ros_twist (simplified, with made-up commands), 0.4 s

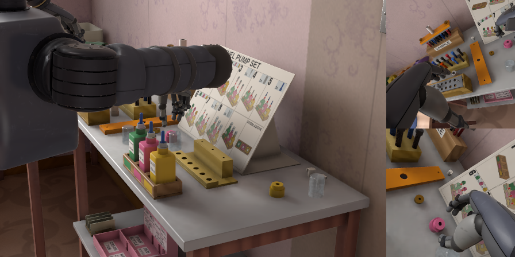R 581 146 889, -1 0 -100, 96 29 -1, 48, tips 15 15 124, 24 78 125, 7 79 125, -10 40 66, -22 39 60. L 398 396 1081, 0 0 -100, -100 0 0, 96, tips 15 12 123, 21 -106 124, 4 -106 125, -13 -107 122, -28 -104 102. Base. Camera -428 -1013 1413, 65 68 -34, 73 -68 1

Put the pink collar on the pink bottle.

right_twist: {linear: {x: 0.005, y: 0.002, z: -0.033}, angular: {x: 0.00, y: 0.00, z: 0.00}}
right_gripper: {position: 0.044}
right_thumb: {thumb_x: 0.000, thumb_y: 0.000, thumb_z: 0.000}
right_index: {index_x: 0.000, index_y: -0.001, index_z: 0.000}
right_middle: {middle_x: 0.000, middle_y: -0.008, middle_z: 0.000}
right_ring: {ring_x: 0.000, ring_y: 0.000, ring_z: 0.003}
right_little: {little_x: 0.000, little_y: 0.000, little_z: 0.000}
left_twist: {linear: {x: 0.000, y: 0.000, z: 0.000}, angular: {x: 0.00, y: 0.00, z: 0.00}}
left_gripper: {position: 0.096}
left_thumb: {thumb_x: 0.000, thumb_y: 0.000, thumb_z: 0.000}
left_index: {index_x: 0.000, index_y: 0.000, index_z: 0.000}
left_middle: {middle_x: 0.000, middle_y: 0.000, middle_z: 0.000}
left_ring: {ring_x: 0.000, ring_y: 0.000, ring_z: 0.000}
left_little: {little_x: 0.000, little_y: 0.000, little_z: 0.000}
cmd_vel: {linear: {x: 0.000, y: 0.000}, angular: {z: 0.000}}
